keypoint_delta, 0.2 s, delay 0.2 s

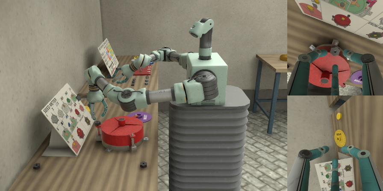R -206 609 1855, -78 58 25, 32 71 -63, 38, tips 0 -27 147, 23 14 146, -23 13 146. L -279 687 1466, 0 100 0, -72 0 69, 48, tips 0 32 146, 28 -16 147, -27 -16 146. Base. Camera 844, -1 37 93, 100 3 0

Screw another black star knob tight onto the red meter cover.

R500500500502503497499497503t500500499i500500500m500500500 L500492500504500497497500503t500499499i500500500m500500500 B500500500
